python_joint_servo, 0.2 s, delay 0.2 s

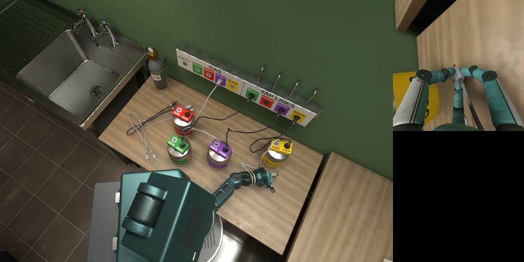R joints -40 0 75 -101 -34 -73, 504 208 44, 69 8 -72, -71 -9 -69, 12, tips 0 -16 150, 13 7 150, -11 7 150. Torso joints 728. Base. Camera 113 -41 1293, 1 41 -91, 100 -8 -2
arm.servo_j([-0.703, 0.003, 1.313, -1.767, -0.585, -1.273])
arm.gripper.move(0.012)
arm.move_thumb(0.000, -0.016, 0.150)
arm.move_index(0.013, 0.007, 0.150)
arm.move_middle(-0.011, 0.007, 0.150)
torso.move(0.728)
base.move(0.000, 0.000, 0.000)

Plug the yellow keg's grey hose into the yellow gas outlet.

arm.servo_j([-0.700, -0.008, 1.359, -1.719, -0.617, -1.276])
arm.gripper.move(0.047)
arm.move_thumb(0.000, 0.022, 0.120)
arm.move_index(-0.032, -0.019, 0.100)
arm.move_middle(0.032, -0.018, 0.100)
